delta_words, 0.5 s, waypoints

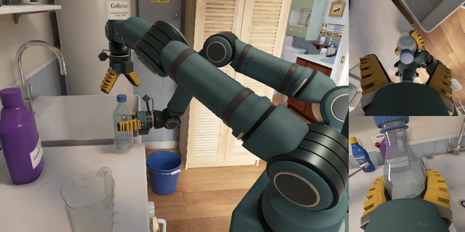R -190 410 870, -97 0 -23, -23 1 97, 62. L -178 283 872, 0 100 0, 70 0 71, 87. Camera 1388, 1 40 92, 100 -3 0

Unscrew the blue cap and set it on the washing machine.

R right 0 close 22 L down 25 away 2 tipaway 0 close 35
